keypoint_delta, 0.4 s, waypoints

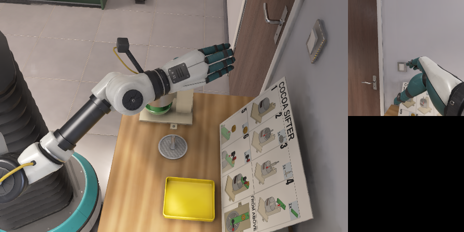R 96 523 577, 52 48 71, 76 -64 -12, 96, tips 15 -12 123, 21 106 124, 4 106 125, -13 107 122, -28 104 102. Base. Camera 924, 3 79 61, 100 -4 0

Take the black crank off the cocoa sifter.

R503491554504467528498464508 B500500500
